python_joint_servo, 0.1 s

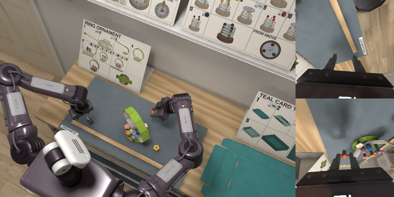R joints 82 22 -102 56 -54 35 32, 593 -38 895, -10 61 -79, -99 -17 0, 29. L joints 117 49 -134 125 -70 -10 -140, 403 273 925, 13 22 -97, -86 50 -1, 50. Torso joints 758. Base. Camera -80 -370 2398, 43 23 -87, 46 -89 -1
right.servo_j([1.428, 0.380, -1.775, 0.982, -0.945, 0.614, 0.557])
right.gripper.move(0.029)
left.servo_j([2.035, 0.849, -2.339, 2.178, -1.230, -0.179, -2.437])
left.gripper.move(0.050)
torso.move(0.758)
base.move(0.000, 0.000, 0.000)

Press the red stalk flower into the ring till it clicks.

right.servo_j([1.336, 0.521, -1.609, 1.303, -0.922, 0.342, 0.752])
right.gripper.move(0.000)
left.servo_j([2.041, 0.851, -2.337, 2.180, -1.234, -0.174, -2.438])
torso.move(0.756)
